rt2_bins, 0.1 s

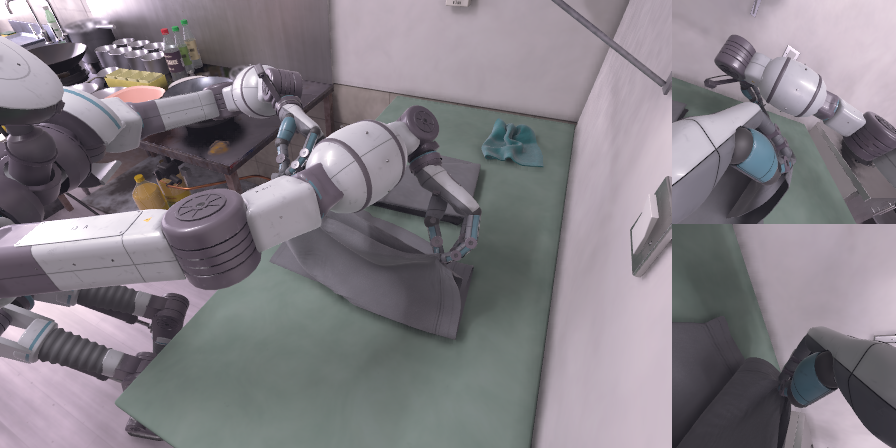R 954 -87 145, -27 -65 -71, 93 -38 -1, 0, tips 20 54 151, 25 71 154, 5 67 152. L 638 70 249, -33 -81 -48, -93 37 0, 0, tips 22 -53 150, 30 -71 154, 6 -66 152. Base. Camera 785 -590 697, -6 73 -68, 100 3 -5

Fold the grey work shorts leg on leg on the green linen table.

0 128 127 128 127 128 128 255 128 128 128 128 128 128 128 128 128 127 126 129 128 128 128 255 128 128 128 128 128 128 128 128 128 128 128 128
